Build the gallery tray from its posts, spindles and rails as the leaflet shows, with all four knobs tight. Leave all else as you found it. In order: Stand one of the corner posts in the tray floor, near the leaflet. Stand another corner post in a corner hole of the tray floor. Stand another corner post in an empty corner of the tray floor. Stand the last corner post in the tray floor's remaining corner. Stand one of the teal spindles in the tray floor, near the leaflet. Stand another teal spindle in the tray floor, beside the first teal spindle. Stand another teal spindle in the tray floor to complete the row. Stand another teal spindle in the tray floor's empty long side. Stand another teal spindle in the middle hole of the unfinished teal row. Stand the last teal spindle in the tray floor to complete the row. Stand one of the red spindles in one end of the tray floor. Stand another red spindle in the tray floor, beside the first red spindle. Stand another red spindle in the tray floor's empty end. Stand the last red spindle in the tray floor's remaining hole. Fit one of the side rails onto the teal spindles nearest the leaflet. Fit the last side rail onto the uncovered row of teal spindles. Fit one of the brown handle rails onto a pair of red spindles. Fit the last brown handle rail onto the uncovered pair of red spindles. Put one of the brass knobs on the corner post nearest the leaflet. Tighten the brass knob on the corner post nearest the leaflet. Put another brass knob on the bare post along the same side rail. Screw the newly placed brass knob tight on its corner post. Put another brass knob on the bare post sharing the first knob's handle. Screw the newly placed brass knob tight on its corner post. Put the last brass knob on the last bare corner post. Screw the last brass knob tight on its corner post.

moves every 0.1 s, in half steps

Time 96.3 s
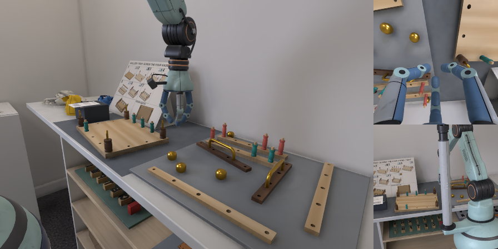C517 R495546408499600500482500598024t500480646i518510646m482510646e458427351

R603504470
R602502469
R604504468
R603502470
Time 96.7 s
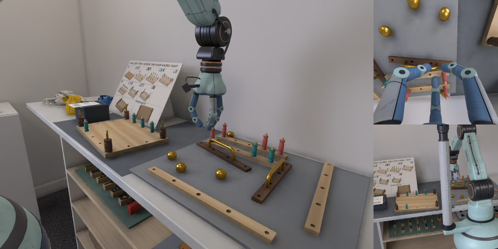C517 R514547402499600500482500598024t500480646i518510646m482510646e469432350

R603502470
R602504469
R595506472
R586508475
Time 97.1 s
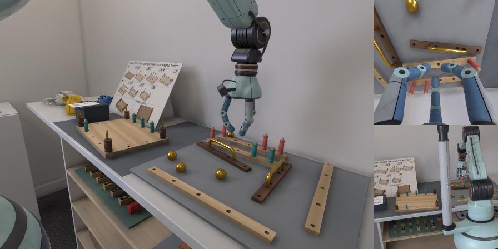C517 R539548394499600500482500598024t500480646i518510646m482510646e480439348

R563514482
R534520491
R514518497
hold
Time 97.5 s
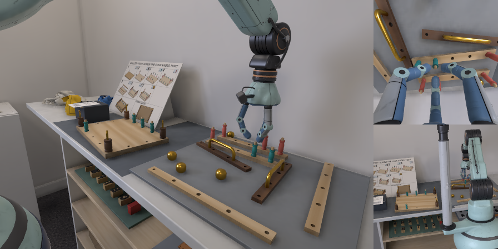C517 R548551391499600500482500598024t500480646i518510646m482510646e486445348

R500502500
hold
R500500500
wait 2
R500520500
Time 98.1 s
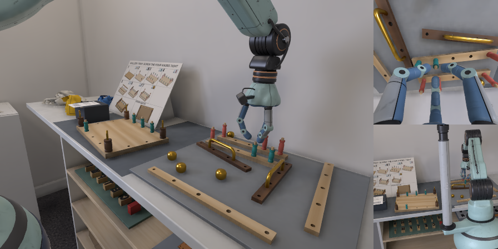C517 R549552391499600500482500598024t500480646i518510646m482510646e486445348

R500540500
R500542500
R500530500
R500516500
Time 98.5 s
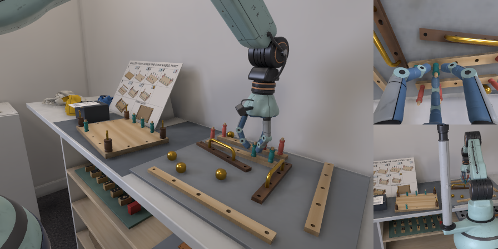C517 R549559391499600500482500598024t500480646i518510646m482510646e488449350

R500506500
hold
hold
Rt500504500i496498500m503499500
hold
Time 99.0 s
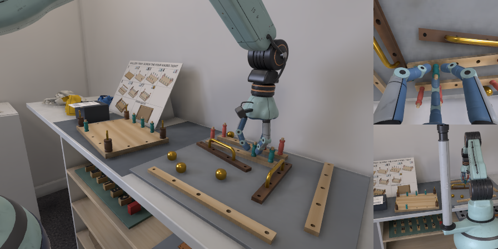C517 R549560391499600500482500598022t500482646i516510646m483509646e488449350

Ri496498500
Rt500504500i496497500m503498500
Ri496497500m503498500
Rt500504500i496497500m503498500
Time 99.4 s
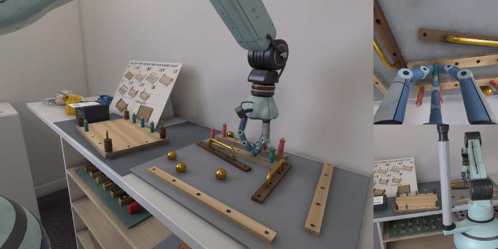C517 R549560391499600500482500598013t500486646i512507647m486508646e488449350

Rt500504500i496497500m504498500
Rt500501500i498499499m502499500
Rt500504497i493496495m507496496
Rt500508495i487493492m511494493
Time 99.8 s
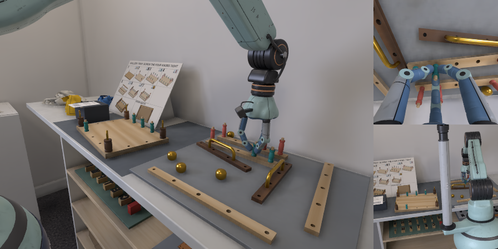C517 R549560391499600500482500598011t500487646i511506646m488507646e488449350

R500500500t500510495i486492492m513493492
R500498500t500508496i489494494m510495494
R500486500t500506497i492496495m507496496
R500472500
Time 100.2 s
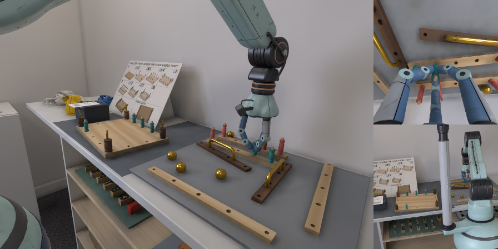C517 R549559391499600500482500598010t500487646i510506646m488507646e488449350

R500466500
R500470500
R500480500
hold
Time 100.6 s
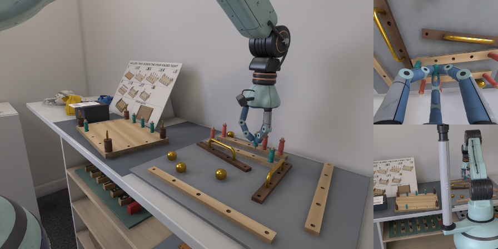C517 R549553391500600500482500598010t500487646i511506646m488507646e486446348

hold
hold
R494478501
R485454502
R454450509
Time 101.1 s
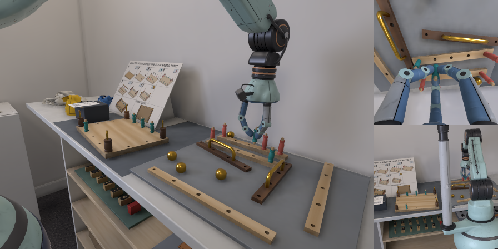C517 R548549391500600500482500598010t500487646i511506646m488507646e484443348

R424462516
R407482520
R402500522t500507497i491494495m509495495
R399508522t500506497i492495496m508495496
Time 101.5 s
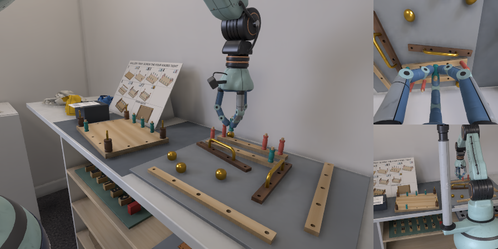C517 R528543396500600500482500598010t500487646i511506646m488507646e473432347

R402508522t500507497i491494495m509495495
R400508521t500508496i489494494m510494494
R399510522t500507497i490495495m509495495
R399510522i491495496m508495496
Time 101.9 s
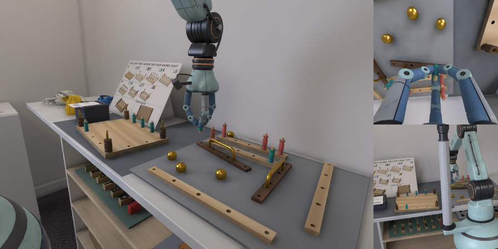C517 R506545401500600499482501598010t500487646i511506646m488507645e463427348

R402508522t500508496i490494495m509494495
R400508521t500507497i491495496m508495496
R400510521i491495495
R399510522
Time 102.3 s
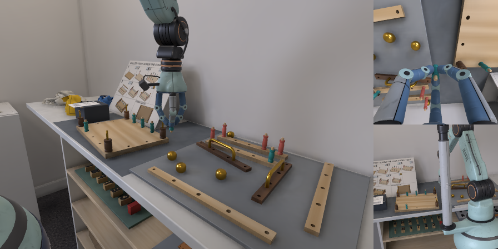C517 R487547405500600499482501598010t500487646i511506646m488506646e454424350

R399508522t500506497i492495495
R402508522
R402510522t500508496i490494494m510494494
R401510523t500509496i489494494m511494494
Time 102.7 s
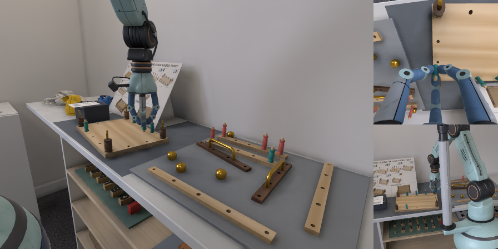C517 R465549410501600499482501598010t500487646i511506646m488506646e445422353

R401508523t500509495i488493493m512493493
R400508521
R399508522
R402508522
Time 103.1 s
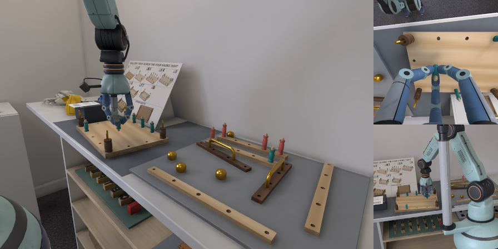C517 R443551415501600499482501598009t500488645i510506646m488506645e437423357

R402510522
R415512520
R431516516
R457520509t500507497i490494495m510495495
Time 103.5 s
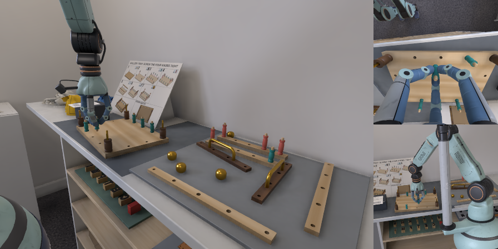C517 R422554420501600499482501598009t500488645i510506646m488506645e429426362

R481520505t500506497i492496496m508496496
R493514503
hold
hold
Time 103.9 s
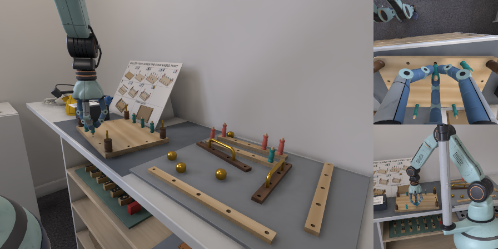C517 R419557421500600499482501598010t500487646i511506646m488507646e428428364

R501500498
hold
hold
hold
R500506500
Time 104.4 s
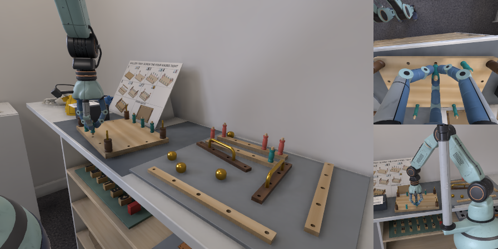C517 R419557421500600499482501598010t500487646i511506646m488507646e428428364

R498512499
R498516499
R500514500
R501512498
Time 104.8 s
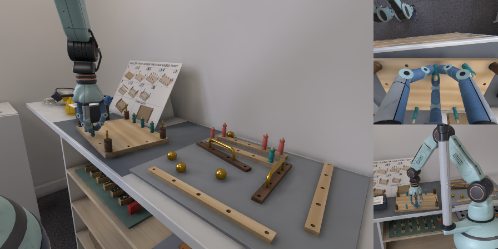C517 R419560421500600499482501598010t500487646i511506646m488507646e428429365

R501512498
R500508500
hold
Rt500507497i490495495m508494496
Rt500508496i489494493m510494494
Rt500506497i491495495m508495496
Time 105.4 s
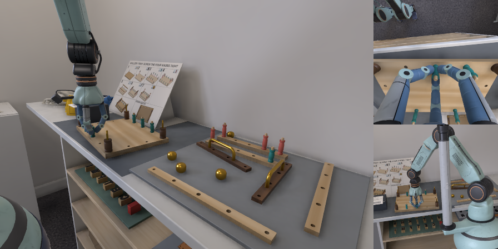C517 R419561420500600499482501598009t500487645i510506646m488506645e428430366

Rt500502499i497498499m503498499
R500502500t500499500i501501500m499501500
Rt500497500i503502500m497502500
Rt500495500i504503500m496503500
hold
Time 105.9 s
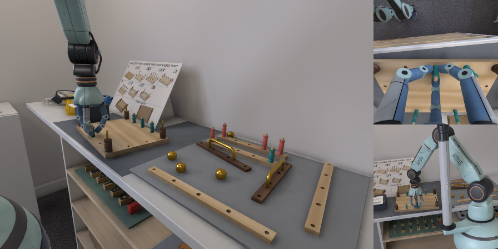C517 R419561420500600499482501598017t500483646i514508646m485508645e428430366

Ri504502500
Rt500498500i503502500
R500494500t500498501m499501501
R503474499
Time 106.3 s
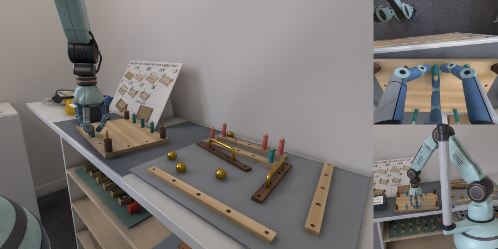C517 R419561420500600499482501598022t500481646i517510646m484510646e428429366

R507450497
R526432492m499500500
R549428486
R574450480
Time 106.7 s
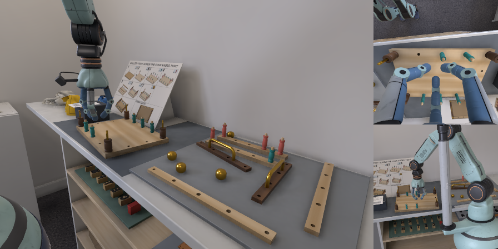C517 R427546418500600500482500598024t500480647i517510646m482510646e431422357

R593478475
R601494473
R603500474
R601504473
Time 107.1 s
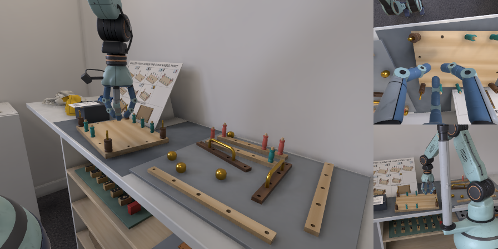C517 R446544413499600500482500598024t500480647i517510646m482510646e439420351

R601504473
R601504473
R603502474
R604502473
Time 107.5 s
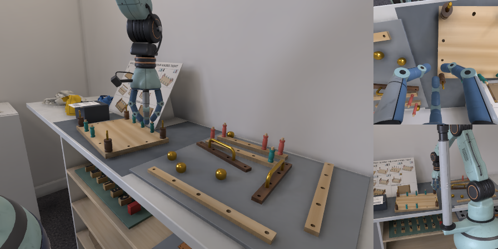C517 R471545406499600500482500598025t500480647i517510646m482510646e447420348

R601504473
R601504473
R603504474
R603502474
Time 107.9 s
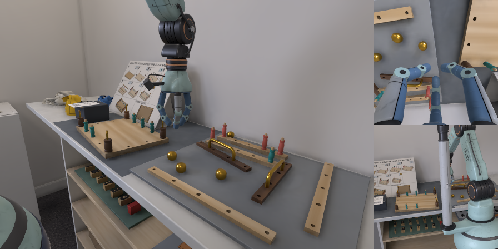C517 R493546400499600500482500598025t500480647i517510646m482510646e456423347

R601504473
R601504473
R603502474
R603502474
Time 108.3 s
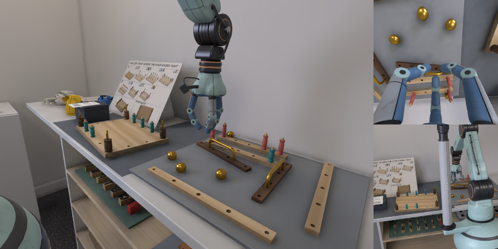C517 R516547394499600500482500598025t500480647i517510646m482510646e466428346

R601504473
R601504473
R601502473
R601502473
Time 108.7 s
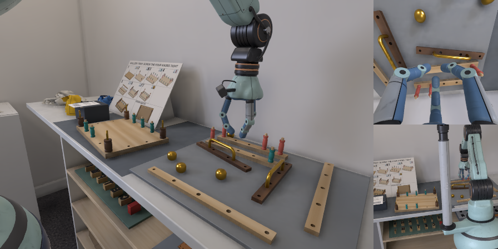C517 R538547388499600500482500598025t500480647i517510646m482510646e477435345

R598504474
R587508476
R573512481
R547518489
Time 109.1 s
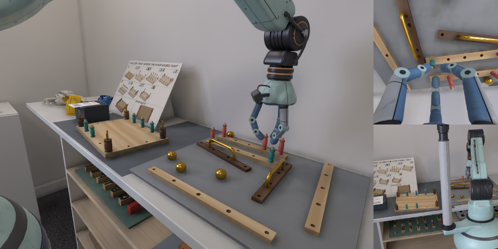C517 R555549383499600500482500598025t500480647i517510646m482510646e488445344

R524520496
R508514498
hold
hold
